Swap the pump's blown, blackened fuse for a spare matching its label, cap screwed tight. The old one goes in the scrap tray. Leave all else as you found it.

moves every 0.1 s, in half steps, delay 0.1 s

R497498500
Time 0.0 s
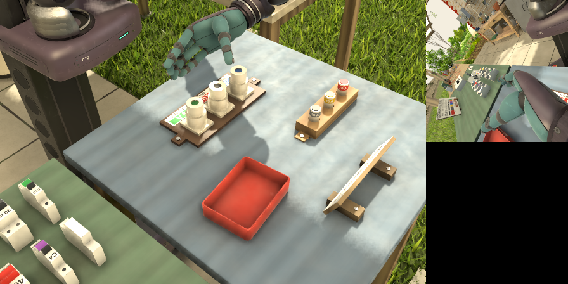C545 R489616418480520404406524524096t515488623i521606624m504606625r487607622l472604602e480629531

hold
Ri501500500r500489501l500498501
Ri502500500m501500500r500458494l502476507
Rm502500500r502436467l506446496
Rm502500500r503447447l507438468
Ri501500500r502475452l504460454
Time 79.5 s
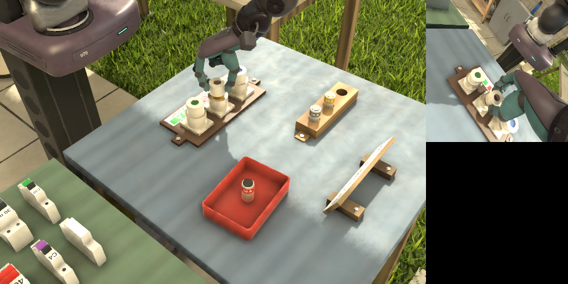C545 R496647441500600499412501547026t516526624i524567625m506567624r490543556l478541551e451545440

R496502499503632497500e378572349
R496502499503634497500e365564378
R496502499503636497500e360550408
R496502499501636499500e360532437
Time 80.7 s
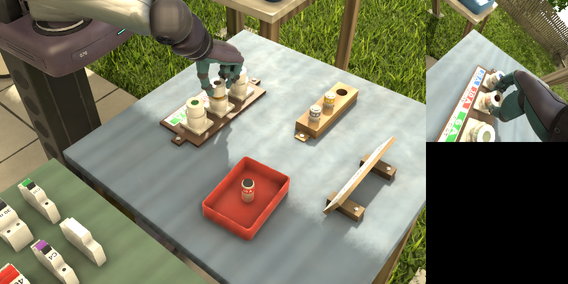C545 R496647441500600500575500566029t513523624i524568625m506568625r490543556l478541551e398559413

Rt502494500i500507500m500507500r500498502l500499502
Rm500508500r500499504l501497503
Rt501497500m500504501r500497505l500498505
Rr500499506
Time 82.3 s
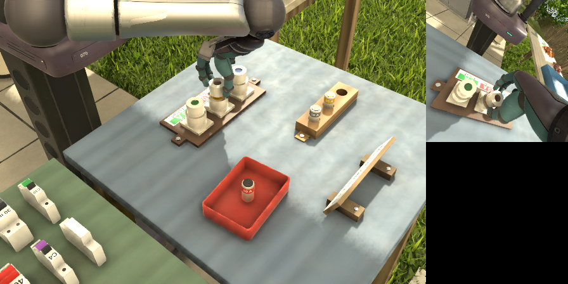C545 R496647440501600501422500563041t515519624i523575625m506575625r490541566l479539559e435581408

R499496501499366501500e578384584
R497496503499366501500e561376593
R499496501500368500500e540384593
R497496500500368500500
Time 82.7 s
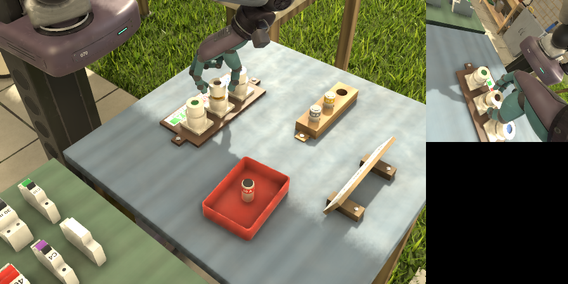C545 R496647441500600500401501487041t515519624i523575625m506575625r490541566l479539559e447561422

R497496500499368501500
R497498500499368501500
R499498499500368500500
R497498500500368500500
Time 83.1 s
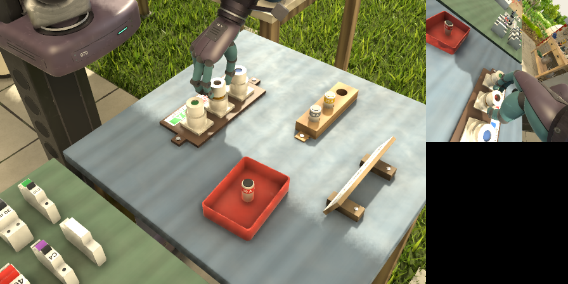C545 R496647441500600500433500426041t515519624i523575625m506575625r490541566l479539559e446554427

R497498500500368500500
R496498502500368500500
R497498500500368500500e389476480
R497498503500368500500
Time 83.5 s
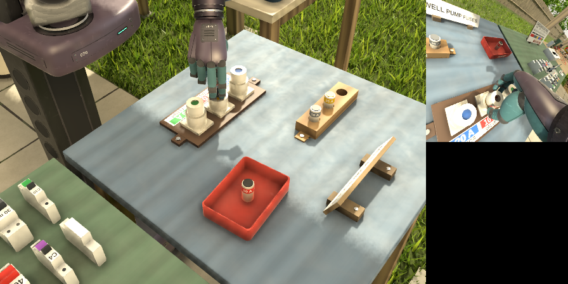C545 R496647440499600501507501400041t515519624i523575625m506575625r490541566l479539559e433547427

R497498503499378499500
R496498502500396497500t500501500i500499500m500498500e387508476
R497498500500428497500t500505500i500495500m500495500
R499498499501460499500m500495500
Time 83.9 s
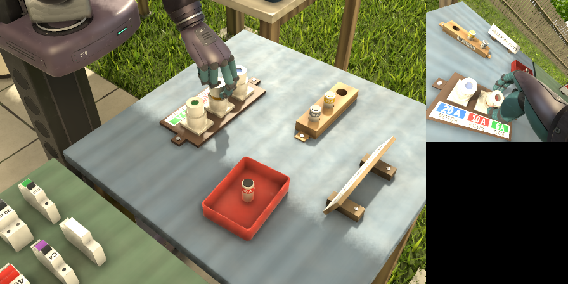C545 R496647441499600499574500432038t515520624i523574625m506573625r490541566l479539559e410546422

R500498500501484499500t500505500i500495500m500495500
R500498500t500504500i500495500m500499500
Rt500504500i500494500
Rt500505499i500497499m500497499
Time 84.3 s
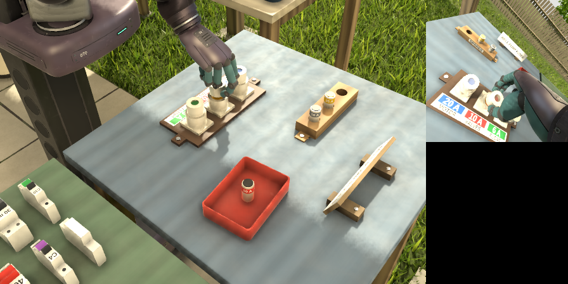C545 R496646441500600500578500438030t515524625i524569626m506570626r490541566l479539559e407546422

Rt501514496i499493498m500491497r500500498l500500498
Rt501517495i499492497m500490496r500500497l501500497
R499498501500516500500t501516496i499492498m500492497
R499498501500542500500t501516496i499492498m500492497r500500497l501501497e544496508
R499498501500574500500t501517495m500491497r500500497
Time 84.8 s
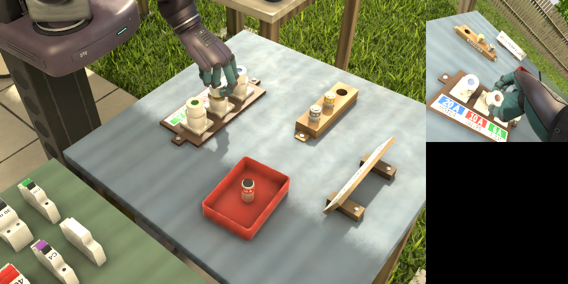C545 R496647441500600500572500431028t515526624i524569625m506569625r490541563l479539556e410546422

R499498501500600500500t502517495l500500498
R497498500500616500500t503520494i499490497m500490496r500500497l500500498e619504524
R497498500497624500500t503522493i499489497m499489496l500500498
R497498500499626501500t503524492m499488496r500501497l500501498
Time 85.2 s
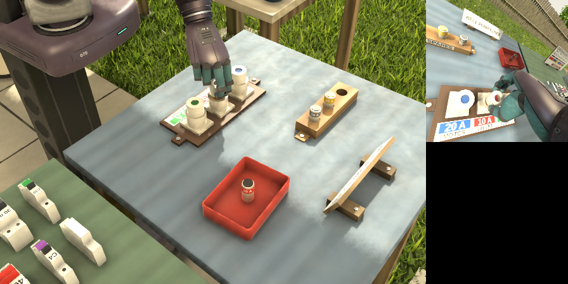C545 R496647440500600501516501401027t515526624i524568625m506568625r490541559l479540553e428546426

R499498501499626501500i498489497l500501498e594530515
R497498500499624501500r500501498
R497498500499624501500r499501498l500501499
R497498500500624500500
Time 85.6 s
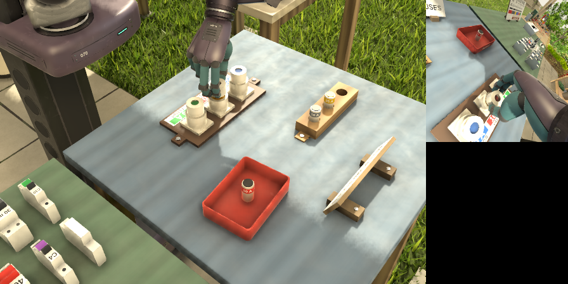C545 R496647440500600500451500413027t515526624i524568625m506568625r490542557l478541552e440550428

R497498500500626500500e535536491
R497498500500624500500
R497498500501624501500
R497498500500624500500
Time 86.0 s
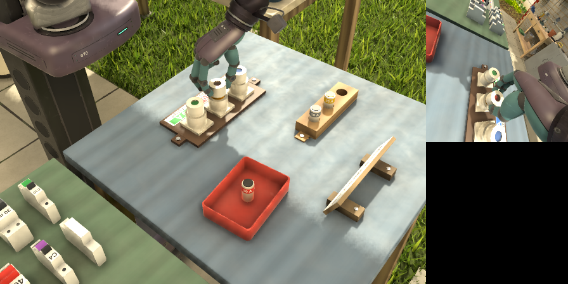C545 R496647440500600500404500470027t515526624i524568625m506568625r490542556l478541551e447556427

R497498500500624500500
R497498500500624500500
R497498500501624499500e447514460
R497498500501624499500e423536436
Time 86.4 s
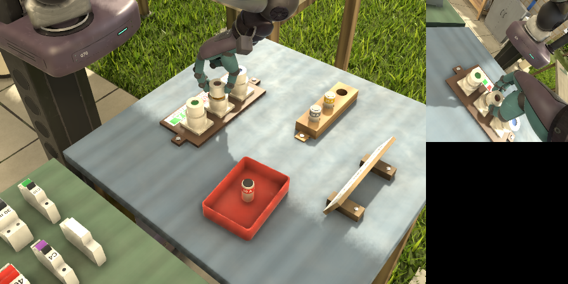C545 R496647440500600500410500544027t515526624i524568625m506568625r490542556l478541551e445558423

R496500502501624499500e398562418
R496500502500624500500e380580415
R496498502500624500500e369588424
R499498501500614500500e374574445
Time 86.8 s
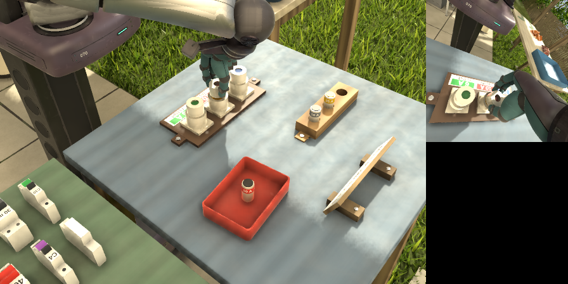C545 R496647440500600499465500594027t515526624i524568625m506568625r490542556l478541551e429567411

R499498501501600499500t504523493m500489496r500501499e391556466
R499498501501572499500t502511498i499495499m500495499r500501500
R499498501500540497500t500499500i500501500m500500501r500499500
R499498501499516499500t500498500i500502500m500502500r500499500
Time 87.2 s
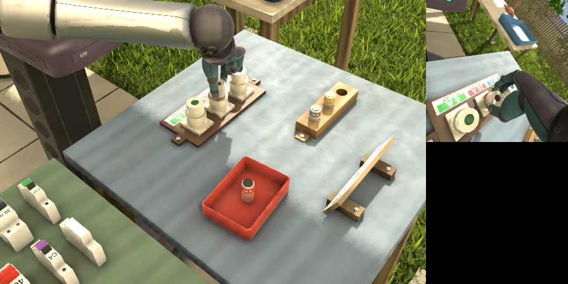C545 R496647440500600500520500598028t515525624i524568625m506569625r490543556l478541551e410577404

Rt500496500i500504500m500504500
Rt500495500i500506500m500506499r500499502l500499501
R499500501500500500500t500495500r500499504l501497503
Rt500497500i500502500m501502500l501498505
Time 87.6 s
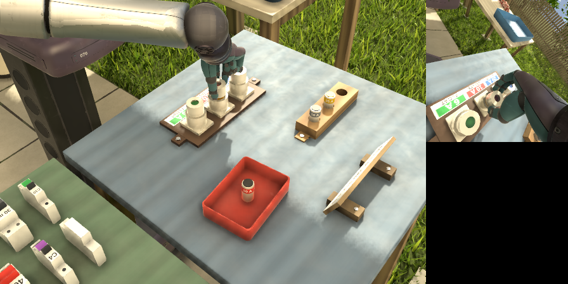C545 R496647440500600500524500597039t515520624i524575625m506574625r490541558l478540552e408576404

Rr500500506
Rr500500505
Rr500500504l500500502
Rl500500502
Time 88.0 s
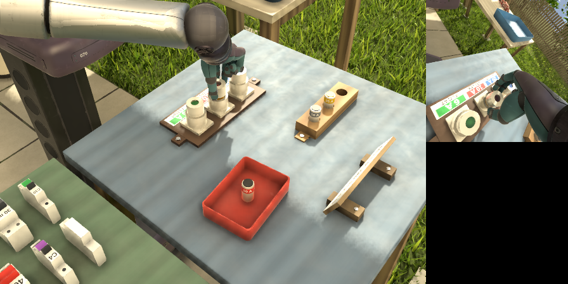C545 R496647440500600500524500597041t515519624i524575625m507575625r490540564l479539557e408576404

Rr500500502
Rl500500502
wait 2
R499498501500478500500
R499498501500452500500
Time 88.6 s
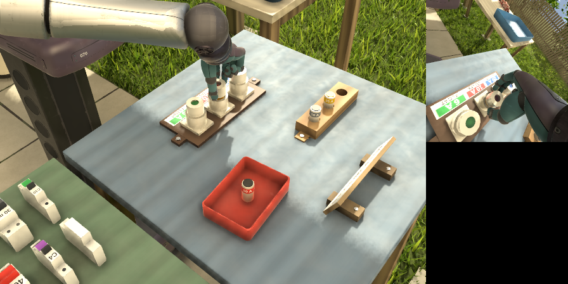C545 R496647440500600500521500598041t515519624i524575625m507575625r490540566l478539559e408577404

R500500503500420500500e575536495
R500500503500398500500
R500500503500384500500
R499498501499378501500
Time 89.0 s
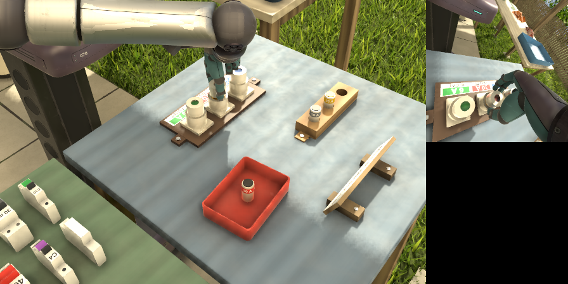C545 R496647440501600500475500597041t515519624i524575625m507575625r490540566l478539559e418581404

R499498501499376501500
R499498501499374501500e596462544
R499498501499374501500e587414565
R499496501499376501500e575382584
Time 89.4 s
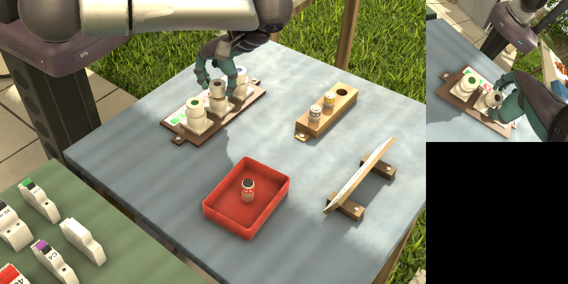C545 R496647441501600501415500553041t515519624i524575625m507575625r490540566l478539559e436582408

R497496500499376501500e558384588
R497496500499376501500e539396584
R497498500500376500500e520416570
R497498500500376500500
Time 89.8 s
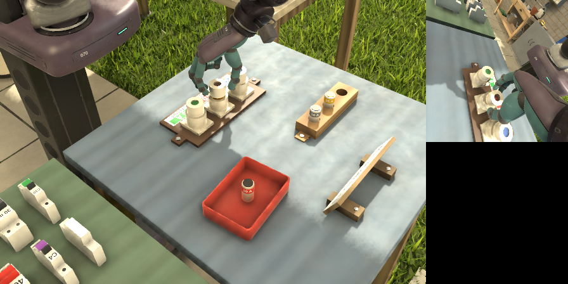C545 R497647441501600500404501471041t515519624i524575625m507575625r490540566l478539559e447558425

R497498500499376501500
R497498500499376501500
R497498500500376500500
R497498500500378500500e436468493
